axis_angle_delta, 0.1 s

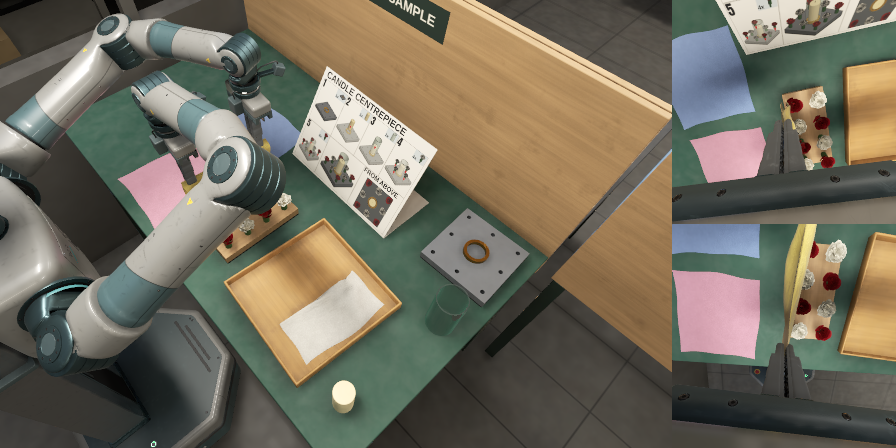R 427 26 228, -1 0 -100, -6 -100 0, 2. L 622 16 228, -1 -1 -100, -6 -100 1, 2. Base. Camera 244 -717 1078, 36 40 -84, 75 -66 1

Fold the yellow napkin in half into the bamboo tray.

right position: 0.0 0.0 0.0; rotation: -0.10 0.94 -0.31 0.1; gripper: 0.0
left position: 0.0 0.0 0.0; rotation: -0.15 -0.99 -0.07 0.1; gripper: 0.0
base: -0.5 -6.0 0.0
